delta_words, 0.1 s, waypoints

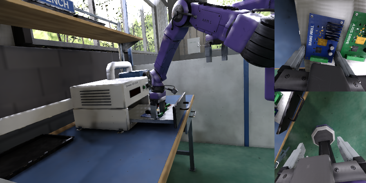R 405 8 861, 0 100 0, 92 0 38, 94. L 85 266 873, -8 100 5, 57 0 82, 85. Camera 340, -2 15 99, 99 10 0

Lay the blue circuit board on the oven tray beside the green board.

R right 0 L up 22 tipaway 0
